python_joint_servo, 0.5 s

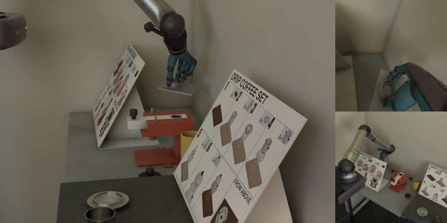R joints -22 72 -31 74 -89 -58 79, 618 158 133, -20 14 -97, 61 79 -1, 42, tips 15 19 124, 25 75 125, 7 76 125, -10 41 57, -21 41 52. Torso joints 857. Base. Camera 475 -1520 509, 7 96 -28, 100 -7 -1
arm.servo_j([-0.381, 1.261, -0.541, 1.300, -1.550, -1.016, 1.386])
arm.gripper.move(0.042)
arm.move_thumb(0.015, 0.019, 0.124)
arm.move_index(0.025, 0.075, 0.125)
arm.move_middle(0.007, 0.076, 0.125)
arm.move_ring(-0.010, 0.041, 0.057)
arm.move_little(-0.021, 0.041, 0.052)
torso.move(0.857)
base.move(0.000, 0.000, 0.000)

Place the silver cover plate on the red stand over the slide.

arm.servo_j([-0.449, 0.948, -0.592, 1.760, -1.123, -0.627, 1.451])
arm.gripper.move(0.027)
arm.move_thumb(0.019, 0.059, 0.109)
arm.move_index(0.022, 0.052, 0.119)
arm.move_middle(0.006, 0.054, 0.118)
arm.move_ring(-0.010, 0.043, 0.056)
arm.move_little(-0.021, 0.042, 0.051)
